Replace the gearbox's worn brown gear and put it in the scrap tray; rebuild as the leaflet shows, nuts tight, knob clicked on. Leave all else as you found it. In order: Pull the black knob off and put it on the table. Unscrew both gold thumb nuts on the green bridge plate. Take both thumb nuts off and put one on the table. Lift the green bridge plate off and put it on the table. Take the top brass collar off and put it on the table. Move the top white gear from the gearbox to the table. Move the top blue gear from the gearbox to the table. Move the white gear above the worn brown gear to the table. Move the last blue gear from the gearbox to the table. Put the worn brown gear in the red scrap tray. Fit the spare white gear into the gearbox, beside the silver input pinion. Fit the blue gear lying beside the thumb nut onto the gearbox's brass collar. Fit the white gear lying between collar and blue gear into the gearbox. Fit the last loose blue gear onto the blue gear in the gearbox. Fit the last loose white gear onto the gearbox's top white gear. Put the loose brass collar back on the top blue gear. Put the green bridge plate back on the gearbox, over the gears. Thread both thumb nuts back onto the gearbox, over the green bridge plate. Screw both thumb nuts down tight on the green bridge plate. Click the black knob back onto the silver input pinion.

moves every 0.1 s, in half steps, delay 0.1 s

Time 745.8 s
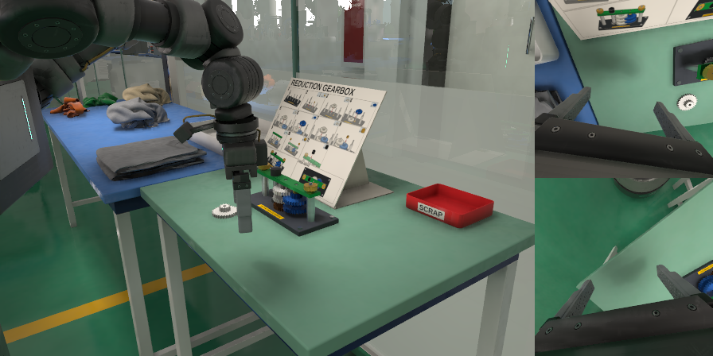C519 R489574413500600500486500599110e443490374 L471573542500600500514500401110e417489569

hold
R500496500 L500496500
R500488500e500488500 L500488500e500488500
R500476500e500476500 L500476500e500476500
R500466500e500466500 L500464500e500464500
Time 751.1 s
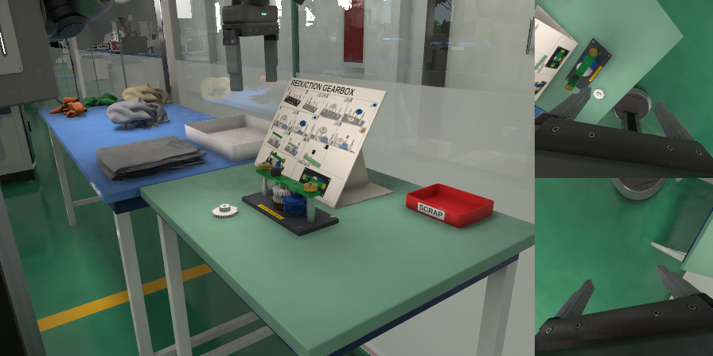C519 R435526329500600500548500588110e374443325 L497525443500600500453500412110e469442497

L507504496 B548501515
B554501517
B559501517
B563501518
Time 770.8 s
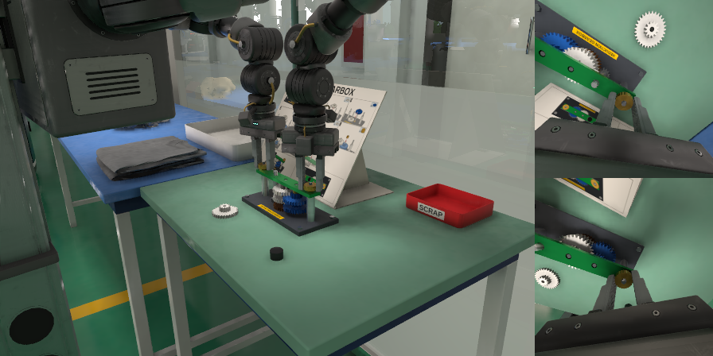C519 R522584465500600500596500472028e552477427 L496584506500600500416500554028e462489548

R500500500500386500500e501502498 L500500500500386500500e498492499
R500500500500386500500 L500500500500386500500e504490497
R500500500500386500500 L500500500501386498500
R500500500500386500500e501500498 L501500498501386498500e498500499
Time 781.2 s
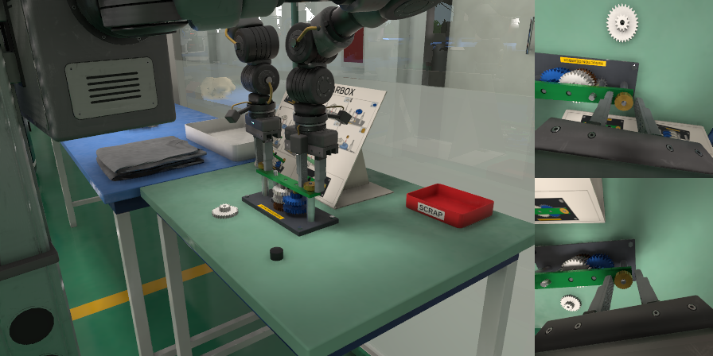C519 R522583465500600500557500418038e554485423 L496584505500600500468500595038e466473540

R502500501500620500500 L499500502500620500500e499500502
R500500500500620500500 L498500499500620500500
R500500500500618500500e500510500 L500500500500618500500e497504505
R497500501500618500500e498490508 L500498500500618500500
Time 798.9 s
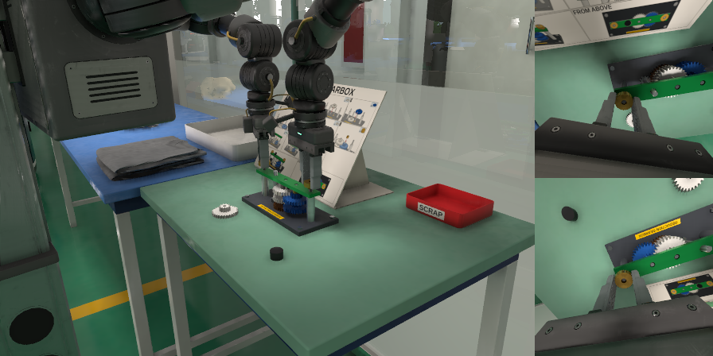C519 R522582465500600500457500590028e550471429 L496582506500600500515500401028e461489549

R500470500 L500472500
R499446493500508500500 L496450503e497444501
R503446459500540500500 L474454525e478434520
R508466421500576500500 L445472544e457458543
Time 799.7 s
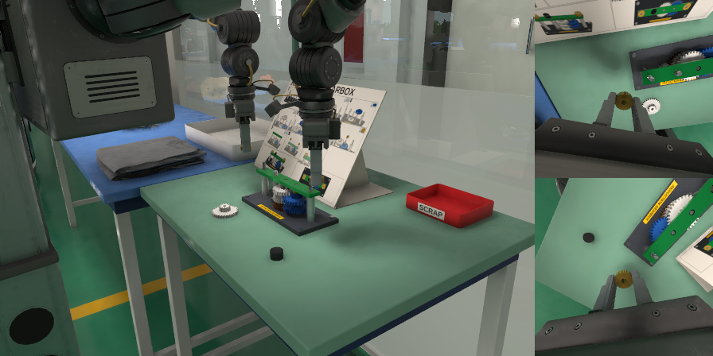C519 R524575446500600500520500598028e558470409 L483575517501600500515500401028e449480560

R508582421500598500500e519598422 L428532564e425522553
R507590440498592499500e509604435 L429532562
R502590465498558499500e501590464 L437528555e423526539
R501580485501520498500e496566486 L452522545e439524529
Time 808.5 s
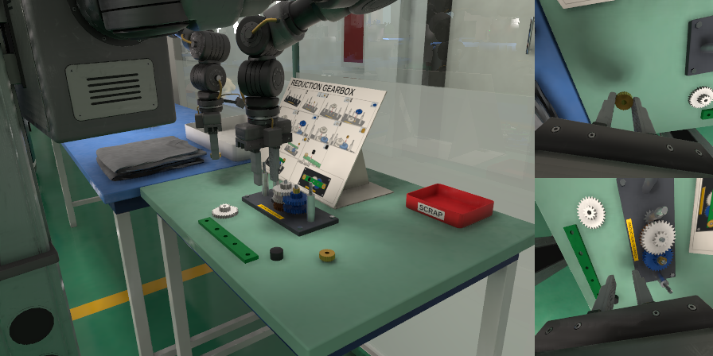C519 R500579467500600500584500554030e546481439 L461585537500600500515500401028e424487576

R563520540
R542544524e503528499
R519552512e499530506
R504542505e498528508
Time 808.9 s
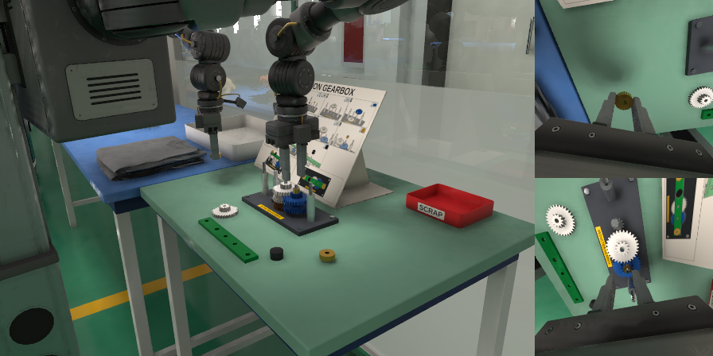C519 R514582476500600499585501553030e548483435 L461585537500600500515500401028e424487576

R498528499
R499514497
hold
hold
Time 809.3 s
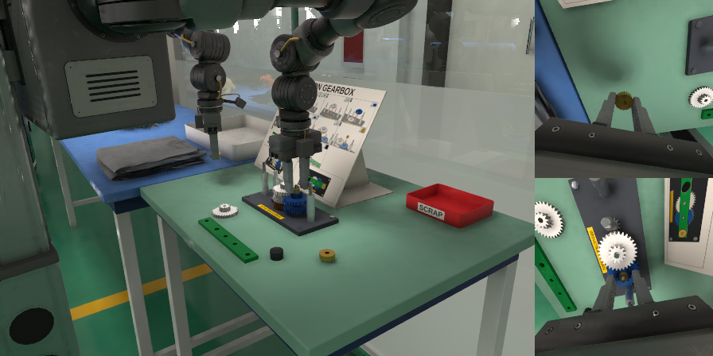C519 R515589476500600500584500554030e547488436 L461585537500600500515500401028e424487576

R500500500
R500500500500500500470
hold
hold
hold
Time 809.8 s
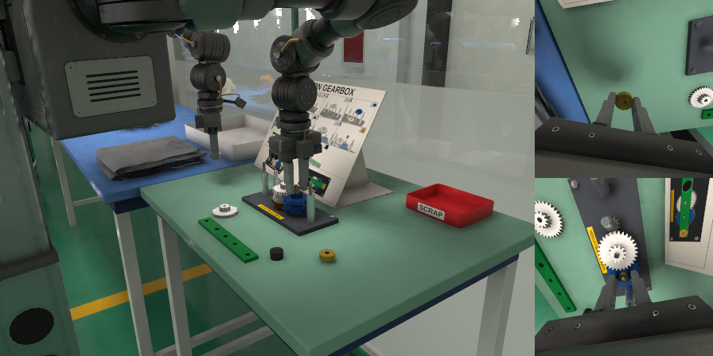C519 R515589476500600500584500554018e547488436 L461585537500600500515500401028e424487576

hold
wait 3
R500464500
R493434501
R467438503
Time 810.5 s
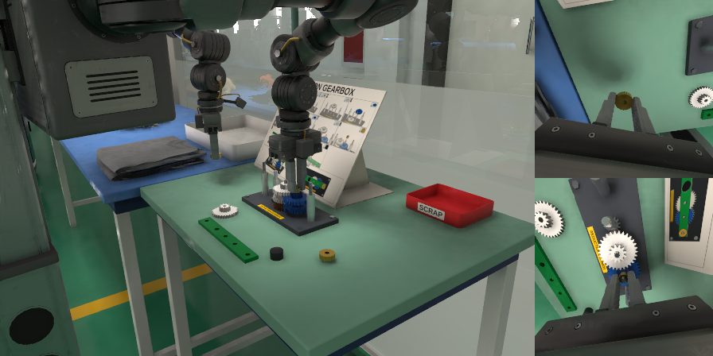C519 R515586476500600500585500553015e548486436 L461585537500600500515500401028e424487576

R435464504
R417490508
R414514509
R419540507
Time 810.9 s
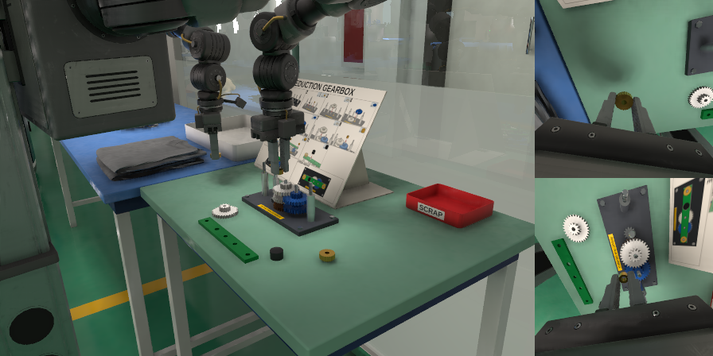C519 R503578477500600500584500554015e543481442 L461585537500600500515500401028e424487576

R429558506
R451576504
R470584502
R487580500e485562508
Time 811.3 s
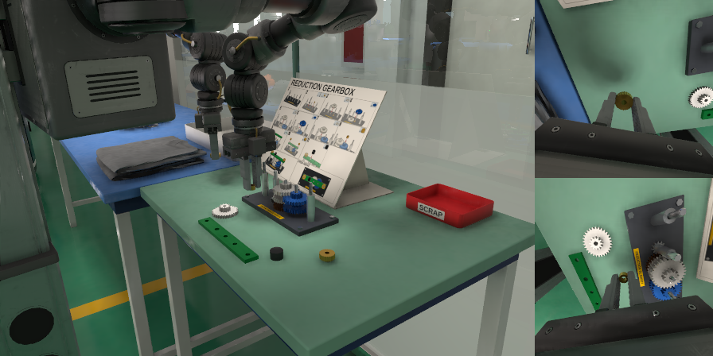C519 R489589479500600499584500554015e535492452 L461585537500600500515500401028e425487576

R496566500e489546503
R500542500
R500522500
R501510498
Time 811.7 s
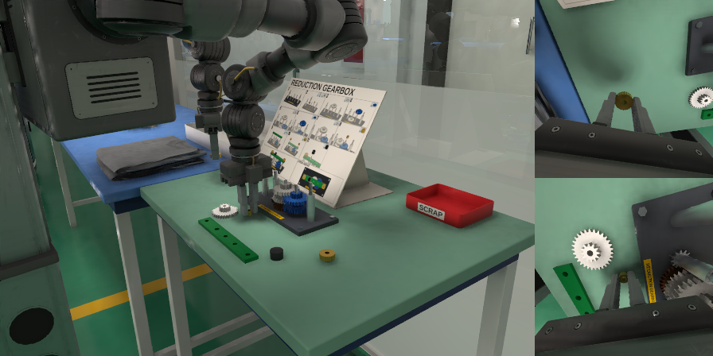C519 R487603479500600499584500554015e532502453 L461585537500600500515500401028e424487576

hold
hold
R500500500
hold
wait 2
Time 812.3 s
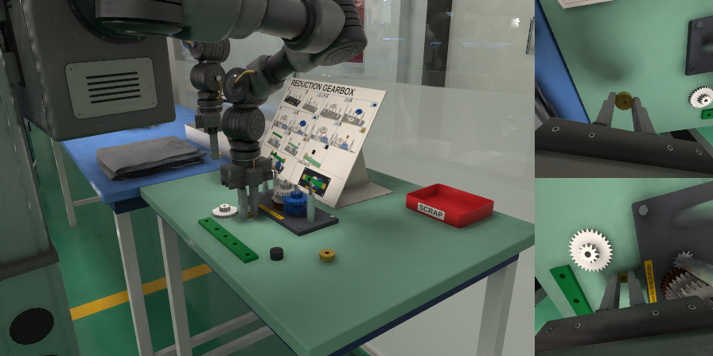C519 R487604479500600500584500554015e532503453 L461585537500600500515500401028e424487576

R500500500500500500515
hold
hold
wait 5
R500484500
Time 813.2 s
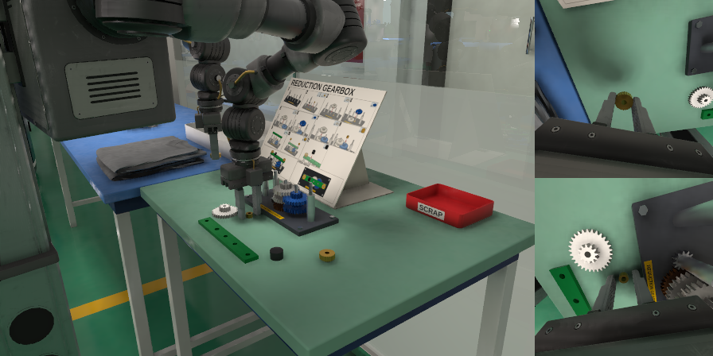C519 R487604479500600500584500554030e532503453 L461585537500600500515500401028e424487576

R501464498500500500540
R503436499500500500540
R510414503500500500540
R528404508500500500534
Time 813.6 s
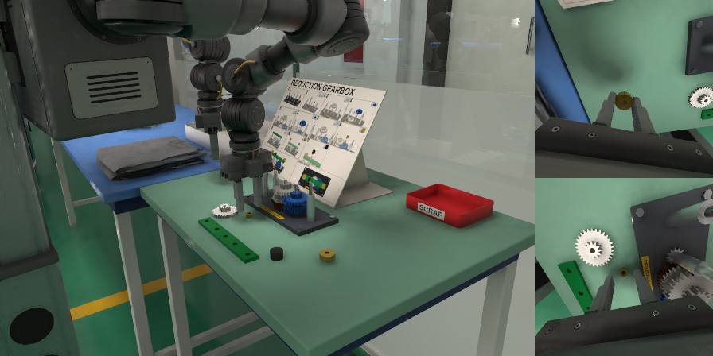C519 R487597479500600500584500553043e533498453 L461585537500600500515500401028e424487576

R548412512
R573436520
R588466526
R576510519
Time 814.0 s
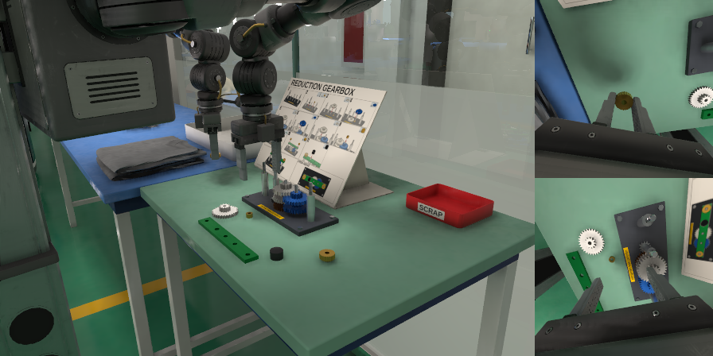C519 R497579482500600500584500554077e539483448 L461585537500600500515500401028e424487576

R553544514
R526562507
R507560504
R500542500
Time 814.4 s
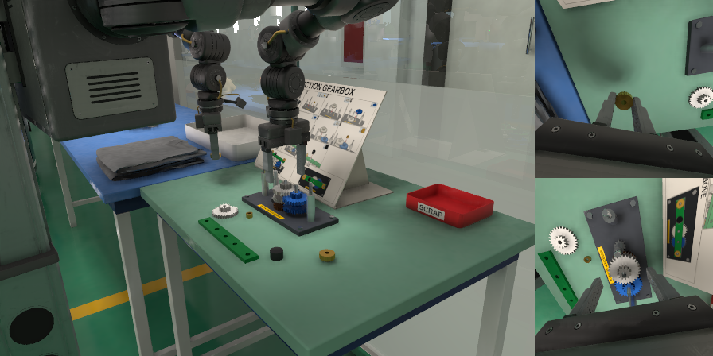C519 R509586485500600500584501553077e542487444 L461585537500600500515500401028e424487576

R498520499
R498506499
hold
hold
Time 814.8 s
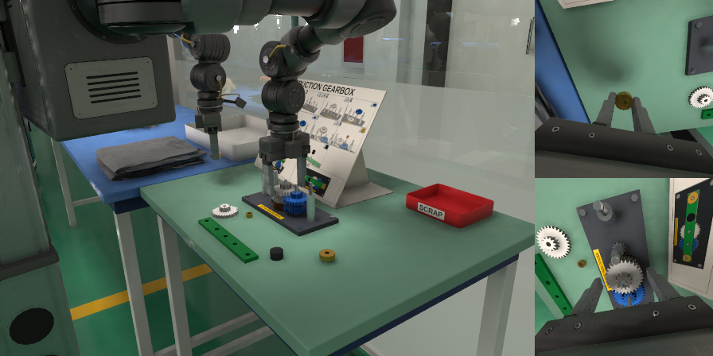C519 R509592485500600500584500554077e542491444 L461585537500600500515500401028e424487576

R500500500500500500460
R500500500500500500460
R500500500500500500460
R500498500500500500460e498494504
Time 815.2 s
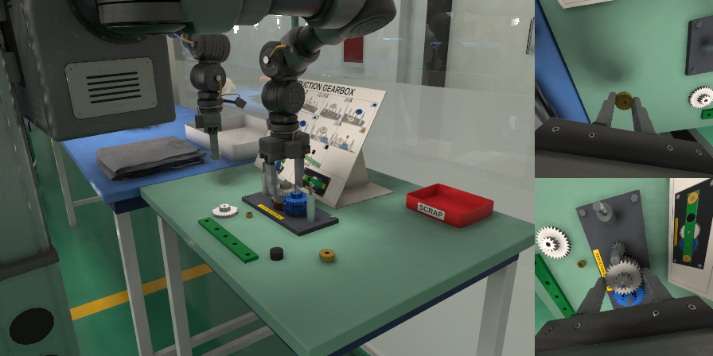C519 R509592485500600500584500554063e542491444 L461585537500600500515500401028e424487576

R500498500500500500490e498494504
R498500499500500500490e499498502
R499500497500500500490e499498502
hold
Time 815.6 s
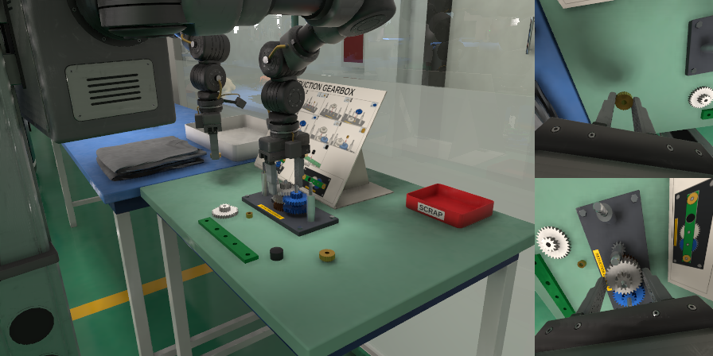C519 R509592485500600500585500553062e541491445 L461585537500600500515500401028e424487576

hold
hold
R500500500
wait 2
R500480500
